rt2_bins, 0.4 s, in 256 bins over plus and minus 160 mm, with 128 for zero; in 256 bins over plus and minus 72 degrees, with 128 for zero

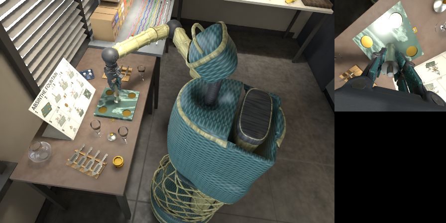R 630 -146 937, 1 0 -100, 55 84 1, 30. Base. Camera 34 593 1869, 19 -59 -78, -92 -39 7

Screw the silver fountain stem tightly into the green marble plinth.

0 128 128 128 128 129 95 255 128 128 128
